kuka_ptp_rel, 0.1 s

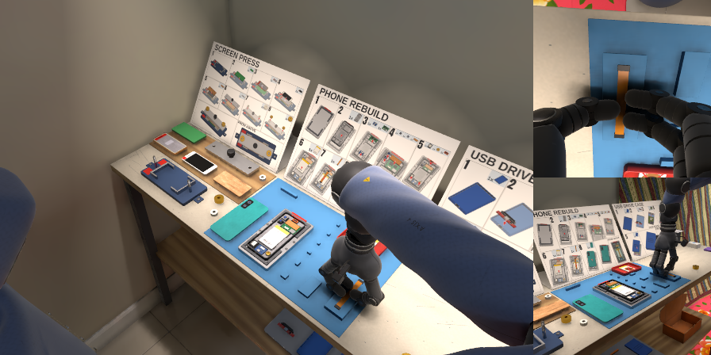R joints 129 37 -124 120 -67 21 75, 659 -194 14, 0 0 -100, -5 100 0, 4, tips 0 -14 158, 15 13 159, -15 12 159. Torso joints 451. Camera 146 -472 860, 51 55 -66, 72 -69 -1

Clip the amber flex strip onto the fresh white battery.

PTP_REL {A1 0.14, A2 0.08, A3 0.04, A4 -0.01, A5 -0.11, A6 0.15, A7 -0.09}
GRIP(0.5)
SET_thumb({thumb_x 0.0, thumb_y 0.9, thumb_z 0.5})
SET_middle({middle_x 0.0, middle_y -1.7, middle_z 0.2})
